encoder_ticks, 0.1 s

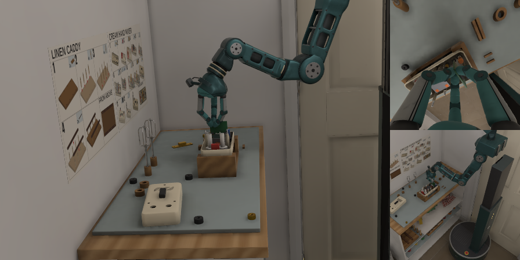R joints -20 16 102 2 -77 170, 506 144 136, 6 -7 -100, -88 -47 -2, 0, tips 0 -7 151, 9 5 153, -6 3 152. Torso joints 838. Base. Camera 368 1718 527, 12 -96 -25, -99 -10 -8
1822,2224,3212,2067,1175,3981,0,0,-7,151,9,5,153,-6,3,152,838,0,0,2048

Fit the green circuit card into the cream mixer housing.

1821,2221,3215,2066,1180,3981,9,0,8,143,-14,-8,137,12,-8,138,838,0,0,2048
